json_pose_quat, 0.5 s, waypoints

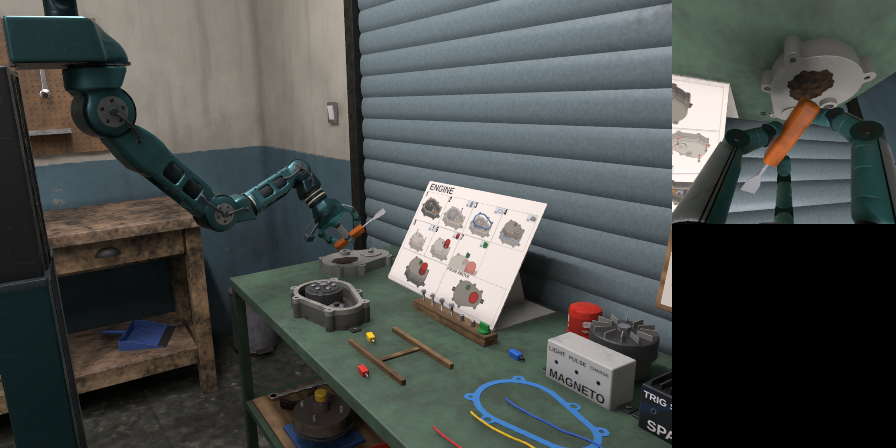R 687 118 115, 63 19 -75, 9 94 32, 50, tips 0 -11 154, 39 22 153, -39 22 153. Base. Camera 40 -1237 520, 40 89 -24, 91 -42 -5
{"arm": {"position": [0.687, 0.118, 0.115], "rotation": [0.324, 0.099, 0.931, 0.139], "gripper": 0.050, "thumb": [0.000, -0.011, 0.154], "index": [0.039, 0.022, 0.153], "middle": [-0.039, 0.022, 0.153]}, "base": [0.000, 0.000, 0.000]}

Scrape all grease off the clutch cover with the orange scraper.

{"arm": {"position": [0.706, 0.120, 0.119], "rotation": [0.380, 0.254, 0.868, 0.196], "gripper": 0.036, "thumb": [0.000, 0.007, 0.145], "index": [0.036, 0.021, 0.152], "middle": [-0.036, 0.020, 0.152]}}
